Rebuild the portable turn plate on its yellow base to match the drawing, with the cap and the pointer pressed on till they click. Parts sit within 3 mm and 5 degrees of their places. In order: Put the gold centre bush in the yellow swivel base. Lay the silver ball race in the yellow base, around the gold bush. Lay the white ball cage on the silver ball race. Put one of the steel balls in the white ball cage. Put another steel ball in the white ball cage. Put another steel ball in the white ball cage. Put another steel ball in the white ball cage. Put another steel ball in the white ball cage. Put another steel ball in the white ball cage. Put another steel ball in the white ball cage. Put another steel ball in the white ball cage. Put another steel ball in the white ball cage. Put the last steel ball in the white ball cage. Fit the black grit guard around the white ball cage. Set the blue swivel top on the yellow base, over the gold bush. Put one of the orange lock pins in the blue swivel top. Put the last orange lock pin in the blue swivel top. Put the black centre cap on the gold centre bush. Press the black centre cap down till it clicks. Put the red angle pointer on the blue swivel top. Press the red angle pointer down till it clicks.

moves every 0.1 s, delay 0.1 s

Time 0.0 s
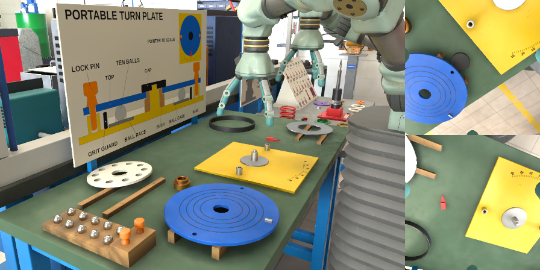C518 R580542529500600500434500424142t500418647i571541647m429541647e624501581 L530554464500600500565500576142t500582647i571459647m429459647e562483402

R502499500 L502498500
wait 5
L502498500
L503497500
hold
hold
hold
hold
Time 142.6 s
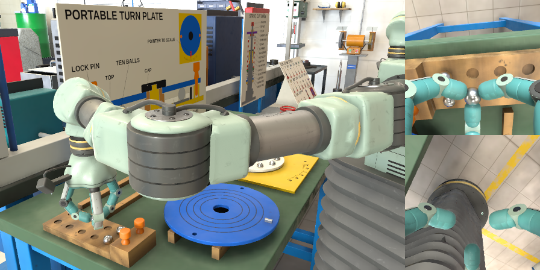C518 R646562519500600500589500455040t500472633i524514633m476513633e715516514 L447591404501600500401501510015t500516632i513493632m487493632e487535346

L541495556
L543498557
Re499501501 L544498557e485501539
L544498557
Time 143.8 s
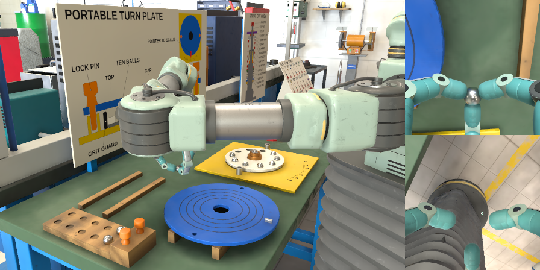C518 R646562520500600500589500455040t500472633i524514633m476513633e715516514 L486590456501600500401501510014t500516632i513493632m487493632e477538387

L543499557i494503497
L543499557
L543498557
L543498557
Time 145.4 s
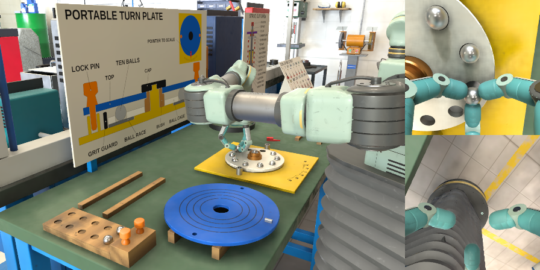C518 R647563520500600500589500455040t500472633i524514633m476513633e716516514 L528598514501600500401501510014t500516632i513493632m487493632e500544449

Lt500503500i503498500m497498500
hold
L500499498
Li501499500m498499500
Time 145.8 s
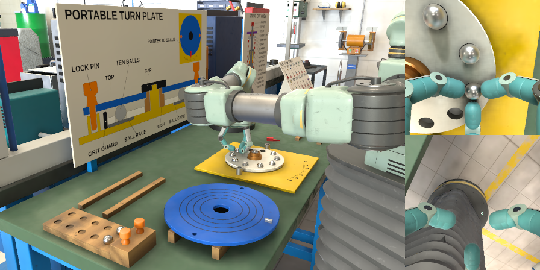C518 R647563520500600499589500455040t500472633i524514633m476513633e716516514 L528599514501600500401501510022t500519632i517491632m484491632e500544449

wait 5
L498499498
hold
hold
hold
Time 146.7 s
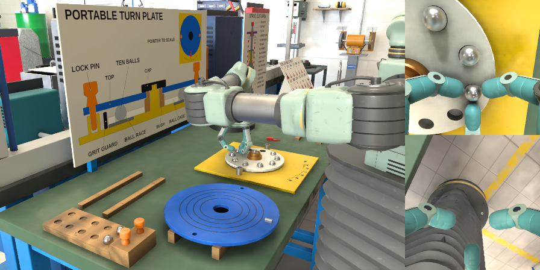C518 R647563520500600499589500455040t500472633i524514633m476513633e716516514 L528599514501600500401501510023t500519632i517490632m482490632e500544448

hold
L500491498
L499483497
L496471492500501500500
L491464484500502500500
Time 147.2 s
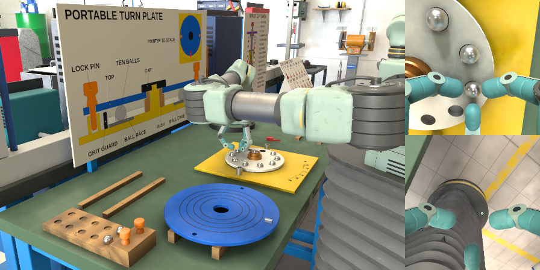C518 R647563520500600499589500455040t500472633i524514633m476513633e716516514 L527595513501600500401501511023t500519632i517490632m482490632e499542448

L481470469500504500500
L472480454500505500500
L465491444500506500500
L462496439500507500500
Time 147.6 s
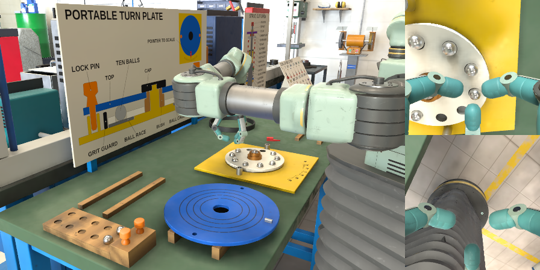C518 R647563520500600499589500455040t500472633i524514633m476513633e716516514 L521588504500600500401500515023t500519632i517490632m482490632e494537441

L461498437500508500500
L461499437499508500500
L462499437499508500500
L462499437499507500500
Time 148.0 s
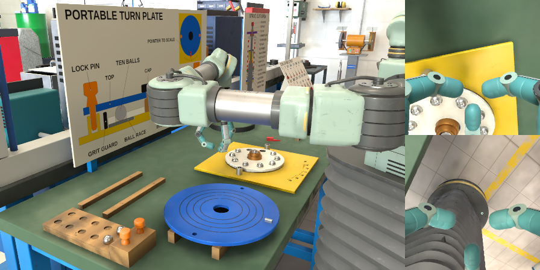C518 R647563520500600499589500455040t500472633i524514633m476513633e716516514 L507587482500600500403500524023t500519632i517490632m482490632e481536416

L462499437500507500500
L461499437500507500500
L461498437500508500500
L462498438499508500500
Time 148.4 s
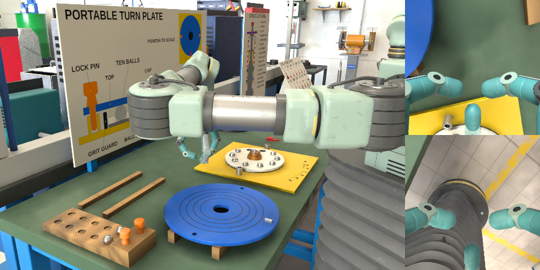C518 R647562520500600499589500455040t500472633i524514633m476513633e716516514 L496587464500600501405500531023t500519632i517490632m482490632e477536399

L462499438499508500500
L462499438499507500500
L462499437500507500500
L462499437500507500500
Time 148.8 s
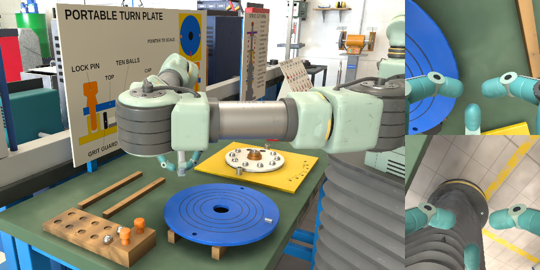C518 R646562519500600500589500455040t500472633i524514633m476513633e716516514 L483587445501600500408500539023t500519632i517490632m482490632e477535377

L462499437500508500500
L462499438500508500500
L462499438500508500500
L463499438499507501500
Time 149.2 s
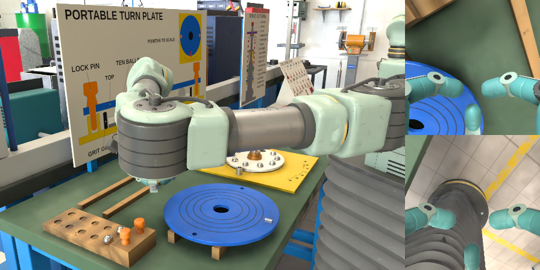C518 R646562519500600500589500455040t500472633i524514633m476513633e715516514 L469587423501600501412501547023t500519632i517490632m482490632e484535354

L465501442499507501500
L469505448499506501500
L478510462
L486514476500503500500
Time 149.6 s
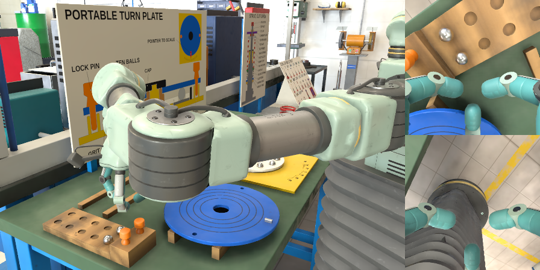C518 R646562519500600500589500455040t500472633i524514633m476513633e715516514 L459588407501600500415501553023t500519632i517490632m482490632e488535345

L494511488
hold
hold
hold
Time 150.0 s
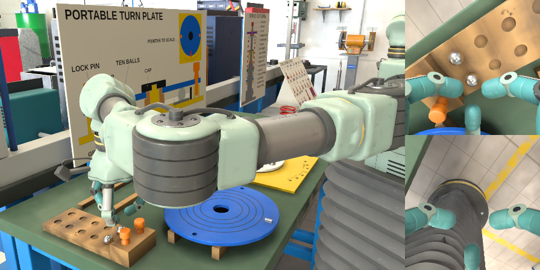C518 R646562519500600500589500455040t500472633i524514633m476513633e715516514 L456592403501600500416501555023t500519632i517490632m482490632e490535341

L501499500
hold
L501502500
L502506500
L502512500
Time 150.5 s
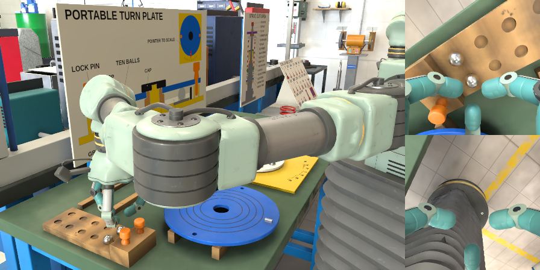C518 R646562519500600500589500455040t500472633i524514633m476513633e715516514 L456593403501600500416501554023t500519632i517490632m482490632e490535341

L502518500
L502520500
L502518500
L502513500
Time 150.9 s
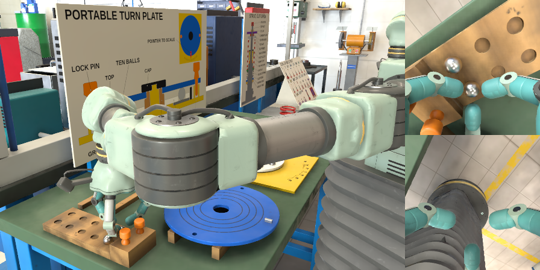C518 R646562519500600500589500455040t500472633i524514633m476513633e715516514 L456598403501600500416501555023t500519632i517490632m482490632e490536341

L501507500
Lt500501501
L501501499i501499501
Lt500495501i497501501m504502501
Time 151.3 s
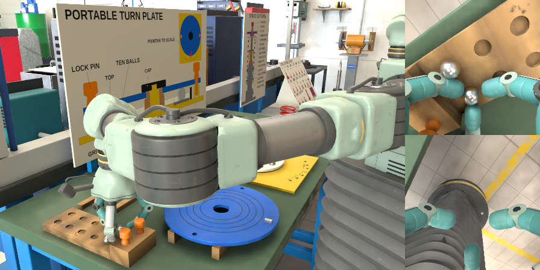C518 R647562519500600500589500455040t500472633i524514633m476513633e715516514 L457601403501600500416501555023t500520633i517491632m482490632e490536342

Lt500495500
Lt500495500i496501501m504502500
Lt500496500i500500501m505503500
Lt500496500m501500500
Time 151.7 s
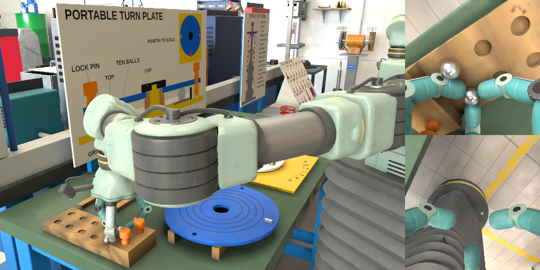C518 R646562519500600500589500455040t500472633i524514633m476513633e715516514 L457601403501600500416501555016t500515633i514492633m485492633e490536342

Lt500500499i497502498m503501498
Lt500498497i493503496m505503496
Lt500497496i491505494m508505494
Li493504495m507504495
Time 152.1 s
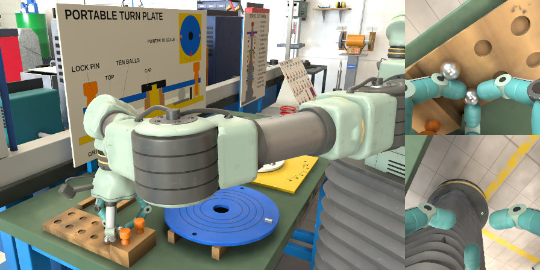C518 R646562519500600500589500455040t500472633i524514633m476513633e715516514 L457601403501600500416501555014t500514632i514492632m486493632e490536342

Li493504496
hold
Lm507503496
hold
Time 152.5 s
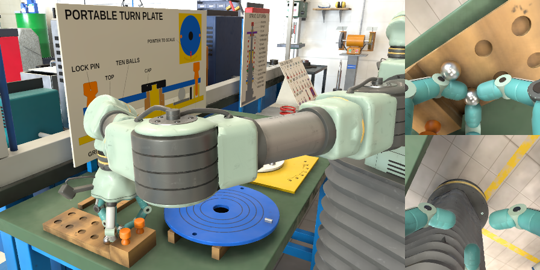C518 R646562519500600500589500455040t500472633i524514633m476513633e715516514 L457601403501600500416501555014t500514631i513493632m486493632e490536342

hold
L501493499
L501485500
L501472500
L503462503
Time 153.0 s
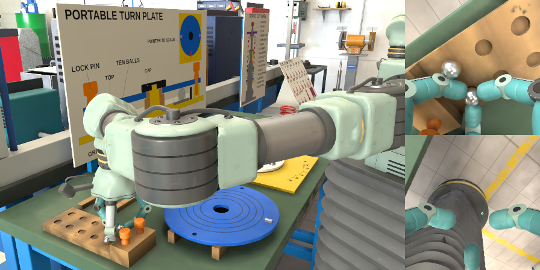C518 R646562519500600500589500455040t500472633i524514633m476513633e715516514 L457600403501600500416501555014t500514631i514493632m486493632e490536341

L513463515
L525470529
L535481543
L541490550
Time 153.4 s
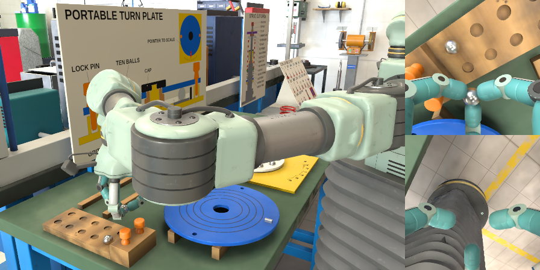C518 R646562519500600500589500455040t500472633i524514633m476513633e715516514 L460589407501600500416500554014t500514631i514493632m486493632e489535343

L544495553
Re499501501 L545498554e481499544
L546498554
L546498554
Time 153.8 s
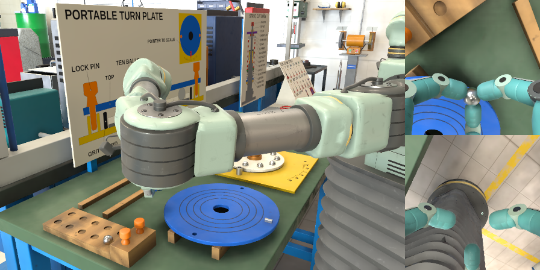C518 R646562520500600500589500455040t500472633i524514633m476513633e715516514 L473587424501600500416501554014t500514631i514493632m486493632e483535354

L545498554
L545499554
L545499554
L545499554
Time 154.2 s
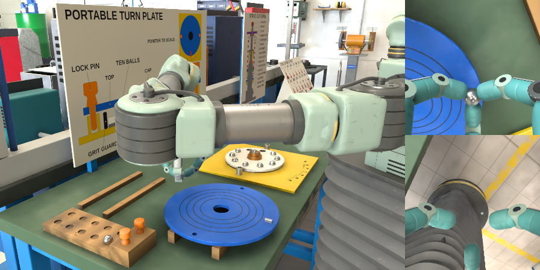C518 R646562520500600500589500455040t500472633i524514633m476513633e715517514 L487587441500600500416501554014t500514631i514493632m486493632e478535372

L545498554
L546498554e501500571
L546498554
L545499554
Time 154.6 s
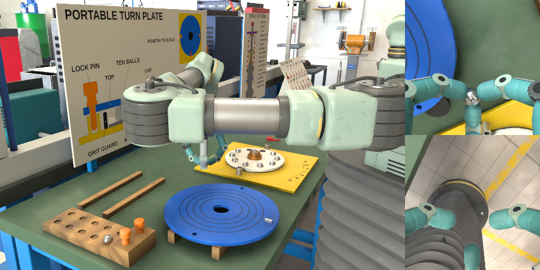C518 R646562520500600500589500455040t500472633i524514633m476513633e715516514 L503587461501600500416501554014t500514631i514493632m486493632e477535399

L545499554
L545499554
L545499554
L545499554
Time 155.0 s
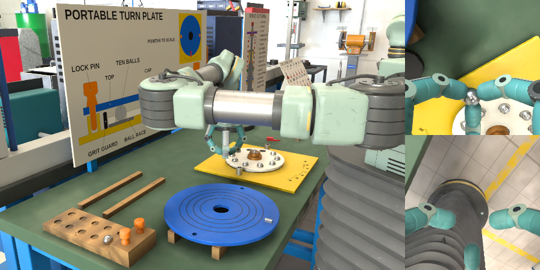C518 R647563520500600500589500455040t500472633i524514633m476513633e716516514 L516587476501600500416501554014t500514631i514493632m486493632e481536416

L545499554
L545498554t500497499
L544498554
L544499553
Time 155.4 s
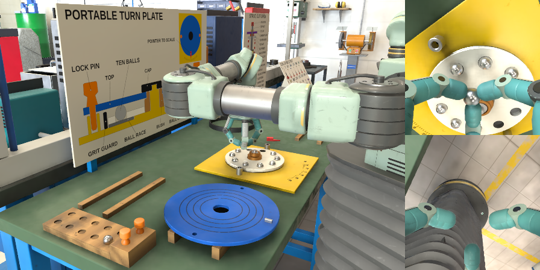C518 R647563520500600500589500455040t500472633i524514633m476513633e716516514 L530587494501600499416501554014t500514631i514493632m486493632e490536436

L542504550
L538511545
L527521531
L515528517
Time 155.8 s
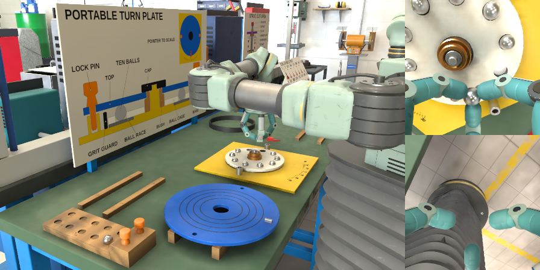C518 R647563520500600500589500455040t500472633i524514633m476513633e716516514 L544588511501600499416501554014t500514632i514493632m486493632e504536453

L505527506
L501522501t500497499i495502497m505502497
L500513499t500499500i498501499m502501499
Lt500501500i501500500m499500500
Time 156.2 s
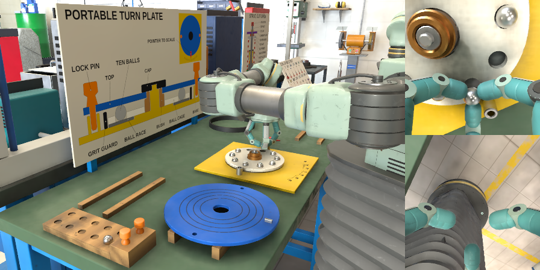C518 R647563520500600500589500455040t500472633i524514633m476513633e715516514 L548597516501600500416501554014t500514632i514493632m486493632e508541457

Lt500502500i502499500m498499500
L500500498t500504500i503498500m497498500
hold
Lt500503500
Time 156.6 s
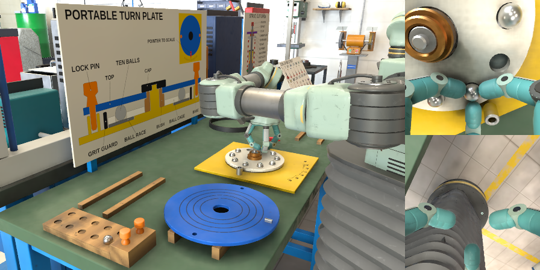C518 R647563520500600499589500455040t500472633i524514633m476513633e716516514 L548599516501600500416500555019t500517633i516492632m484492632e508542457

Lm499499500
Li500499500
Li500499500
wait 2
L499491498
L499483497
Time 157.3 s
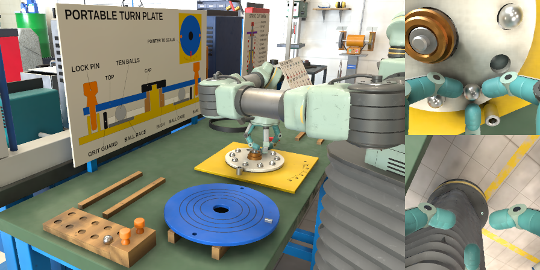C518 R647563520500600499589500455040t500472633i524514633m476513633e716516514 L548599515501600500416500555024t500520632i517490632m482490632e508543457

L496471493
L491464487
L479468473500499500500
L468479459
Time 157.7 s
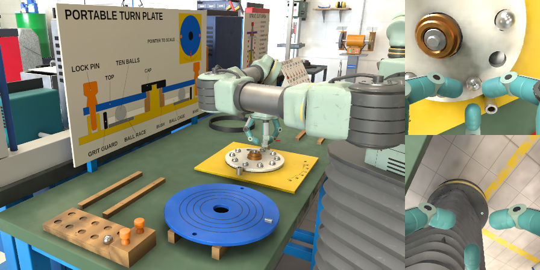C518 R647563520500600499589500455040t500472633i524514633m476513633e716516514 L547592514500600500416500554024t500520632i517490632m482490632e506538456

L460490448500498500500
L456495443
L455497441500498500500e462503444
L455498441e465504440
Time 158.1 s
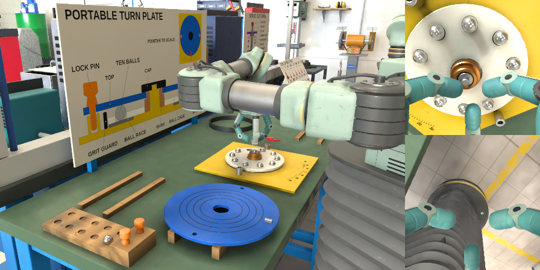C518 R647563520500600499589500455040t500472633i524514633m476513633e716516514 L535587500500600501415500553024t500520632i517490632m482490632e494535443

L456499441499498500500
L456499441
L456499442499498500500
L455499442
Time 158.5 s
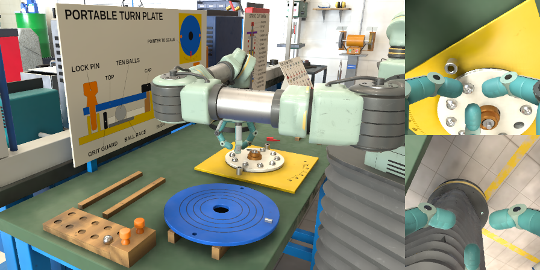C518 R647563520500600499589500455040t500472633i524514633m476513633e716517514 L521587482500600500414500551024t500520632i517490632m482490632e483536422

L455499442500498500500
L456499441
L456499442500498500500
L456499442
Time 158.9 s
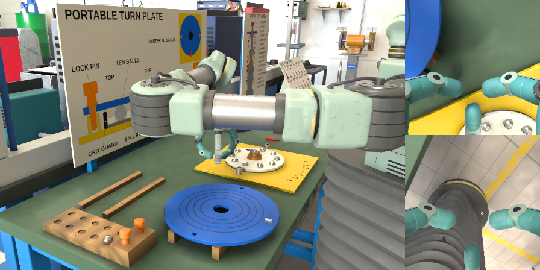C518 R647562520500600499589500455040t500472633i524514633m476513633e716517514 L506587464501600501413500550024t500520632i517490632m482490632e477535399

L456499442499498500500
L456499442
L456499442
L456499442500498500500
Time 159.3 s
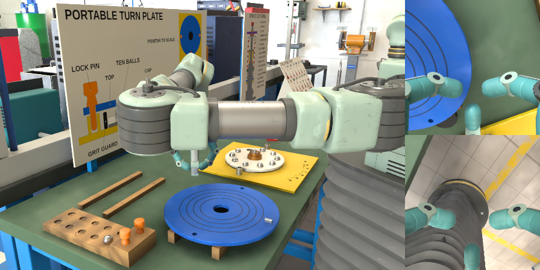C518 R647562519500600500589500455040t500472633i524514633m476513633e715517514 L492587445501600500412501548024t500520632i517490632m482490632e478535376

L456499442
L456499442500498501500
L456499442
L456498442499498501500
